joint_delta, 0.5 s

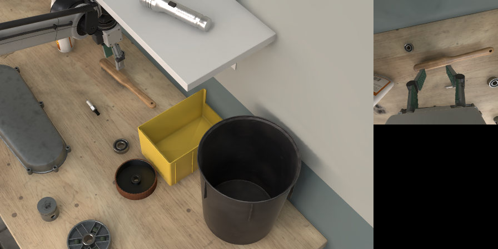R joints -16 39 116 -1 87 16, 764 204 995, 5 -1 -100, 0 -100 1, 55. Torso joints 300. Camera 239 -845 2210, 36 47 -80, 80 -61 1

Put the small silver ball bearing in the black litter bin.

R458618436499490543500
